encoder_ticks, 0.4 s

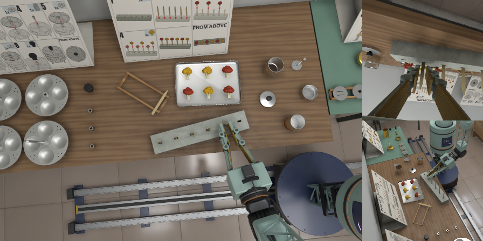R joints 9 56 132 68 -68 8, 616 -386 897, 15 -89 -42, 99 17 0, 19. Torso joints 157. Base. Camera 788 -314 1807, -1 -13 -99, -99 10 0
2149,2684,3552,2824,1277,2144,19,157,0,0,2048

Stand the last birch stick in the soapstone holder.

2144,2673,3562,2822,1282,2144,19,157,0,0,2048
